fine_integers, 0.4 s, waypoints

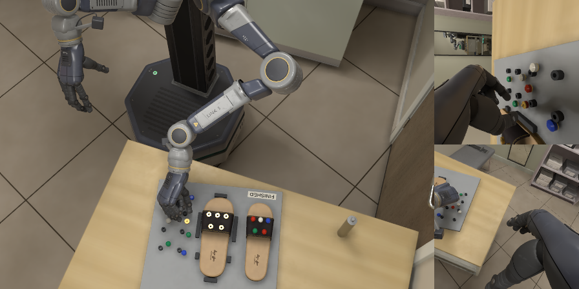R 436 38 287, -11 32 -94, 99 10 -8, 96, tips 15 -12 123, 21 106 124, 4 106 125, -13 107 122, -28 104 102. L 587 346 55, 27 59 -76, -91 41 -1, 11, tips 15 -28 124, 15 -65 126, 6 -44 74, -10 -40 66, -21 -39 60. Camera 895 626 1382, -37 -19 -91, -42 91 -2
43575,3808,28737,-19056,-20841,-2369,9600,1492,-1201,12307,2112,10562,12425,393,10631,12533,-1256,10666,12164,-2816,10434,10224,58665,34611,5507,-13584,20988,4950,1087,1495,-2835,12406,1504,-6462,12563,640,-4383,7420,-987,-3994,6617,-2130,-3898,5958

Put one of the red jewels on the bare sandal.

43567,3822,28733,-19050,-20842,-2386,9600,1492,-1200,12307,2112,10562,12425,393,10631,12533,-1256,10666,12164,-2816,10434,10224,59225,35546,2200,-13377,21006,4998,1115,1488,-2820,12408,1480,-6506,12564,635,-4372,7348,-989,-3996,6633,-2084,-3907,5940
